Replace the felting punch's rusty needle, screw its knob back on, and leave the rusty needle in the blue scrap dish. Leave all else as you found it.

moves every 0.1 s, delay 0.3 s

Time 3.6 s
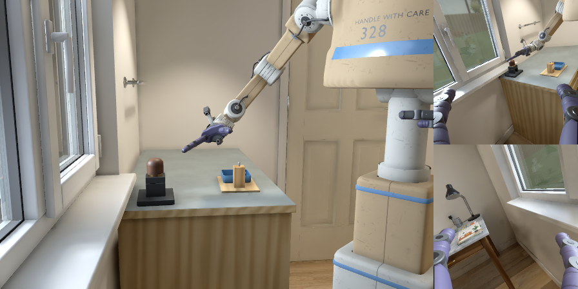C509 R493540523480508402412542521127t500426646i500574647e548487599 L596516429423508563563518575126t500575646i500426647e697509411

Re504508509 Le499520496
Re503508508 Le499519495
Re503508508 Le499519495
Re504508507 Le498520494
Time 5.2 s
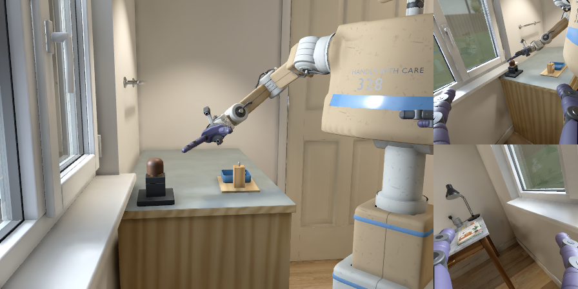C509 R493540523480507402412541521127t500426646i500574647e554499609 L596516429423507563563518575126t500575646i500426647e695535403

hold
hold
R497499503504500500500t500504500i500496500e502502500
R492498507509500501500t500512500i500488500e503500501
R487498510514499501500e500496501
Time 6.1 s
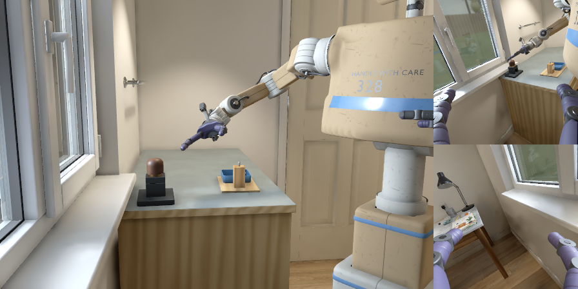C509 R487541527480524405411536528110t500437646i500563647e554499609 L596516429423507563563518575126t500575646i500426647e695536403

R480498515521498500500t500501499i500502499e474486494
R481498514521497500500t500510501i500488501e471486491
R481498513521497500500t500502500i500500499e469486488
R481498513521497500500t500505501i500491501e467485486
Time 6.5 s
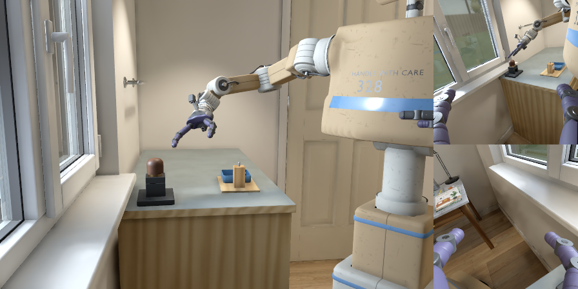C509 R479541533482550415410526534107t500437646i500560647e545494608 L596516429423507563563518575126t500575646i500426647e695536402

R481499513521496500500t500496499i500506499e466485482
R481500513521496499500e464485478
R480500513521496499500e465483474
R481502513520496499500e466482473
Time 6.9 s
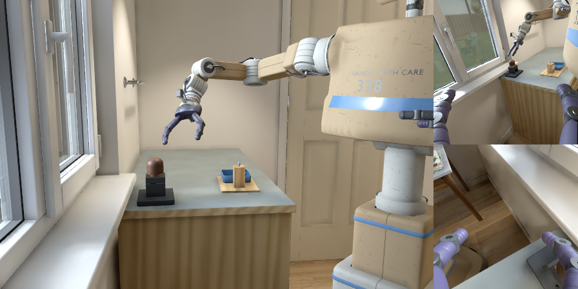C509 R470542540486573433408516536096t500443647i500555648e532488602 L595516429423507563563518575126t500575646i500426647e695536403

R480502514521496499500
R481504514521496498500
R481506513521495498500e471472461
R480507513521495498500e472472454
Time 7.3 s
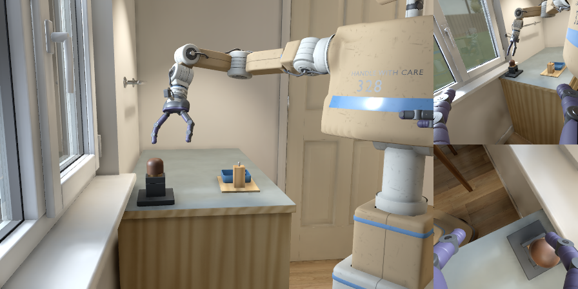C509 R461543546491589456406507533104t500439646i500560647e518480591 L595516429423507563563518575126t500575646i500426647e695536403

R480508514520495498500e475474450
R483508513518496498500e479483450
R486507510515497499500e484492455
R490506508510498499500e489499465
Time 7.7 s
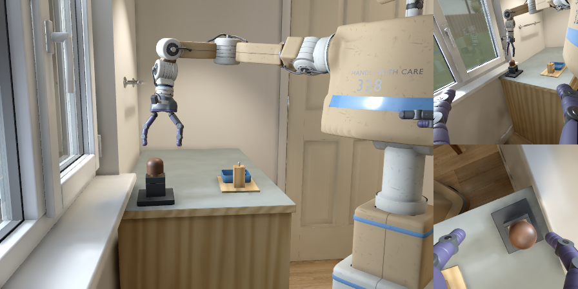C509 R453547552497598482404502527104t500439646i500560647e507469573 L595516429423507563563518576126t500575646i500426647e695536403

R494504506507498499500e492503474
R498501503
R500500500
hold
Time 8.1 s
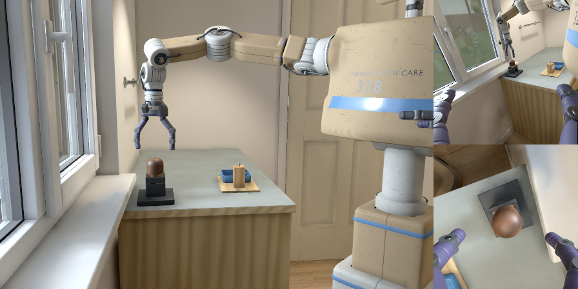C509 R448550556500600499403501524104t500439646i500560647e502467558 L595516429423507563563518575126t500575646i500426647e695536403

hold
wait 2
R503497500
R504496500
hold
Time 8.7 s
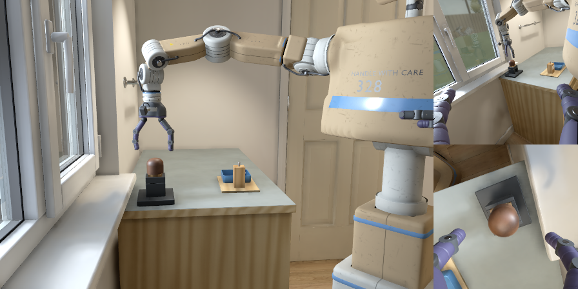C509 R447550556500600500403500524104t500439646i500560647e501468556 L596516429423507563563518575126t500575646i500426647e695536403

hold
hold
R502512500t500511500i500493500
R503526499501500501500t500515500i500489500
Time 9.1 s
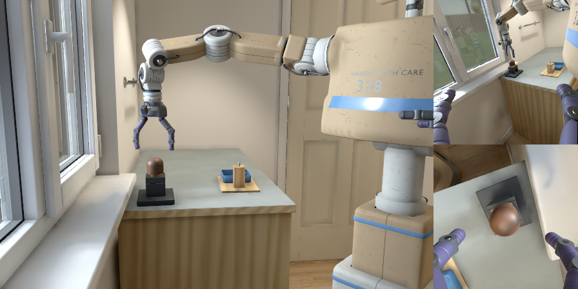C509 R448550556500600500403500524104t500439646i500560647e502467557 L596516429423507563563518575126t500575646i500426647e695536403

R503534500t500513500i500489500
R502532500t500506500i500489500
R503522500i500489500
R503510499t500502500i500489500
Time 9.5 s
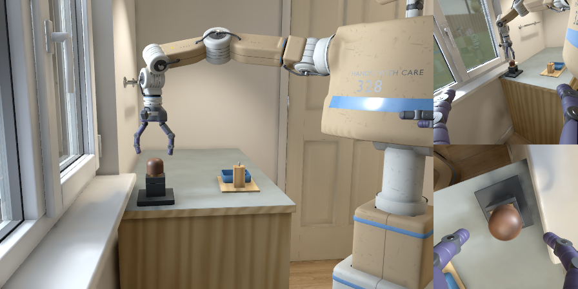C509 R448557556500600501403500524086t500451646i500553647e501471558 L595516429423507563563518575126t500575646i500426647e695536403

R502503500t500505500i500488500
Rt500508500i500488500
Rt500509500i500489500
Rt500511500i500499500
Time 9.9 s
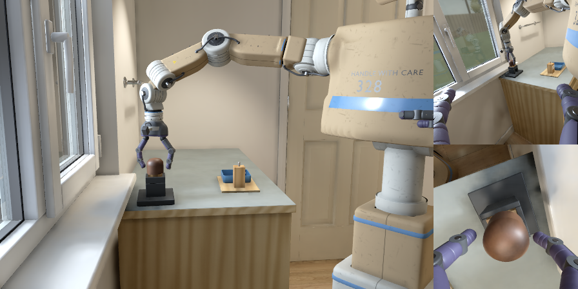C509 R448566556500600501403500524070t500454646i500540647e501471558 L596516429423507563563518575126t500575646i500426647e695536403

Rt500504500i500498499
Rt500503499i500490497
R502498500500499500500t500511497i500475493e499498496
R502498500500496500500t500520495i500465488e499498496
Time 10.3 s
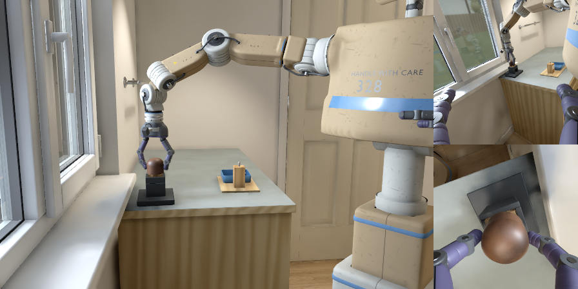C509 R448567556500600500403500524053t500465646i500534647e501471558 L595516429423507563563518575126t500575646i500426647e695536403

R502498500500489500500t500521494i500466488e500496498
R502498500500472500500t500524493i500465487
R503498499500455500500
R502497499500445500500
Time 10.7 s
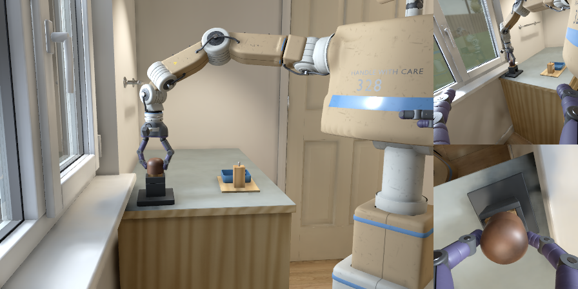C509 R448567556500600500402500519049t500465646i500530646e501469557 L595516429423507563563518575126t500575646i500426647e695536403

R503497499500443499500t500522494
R503498499500444499500
R503498500500445500500
R503498500500445500500
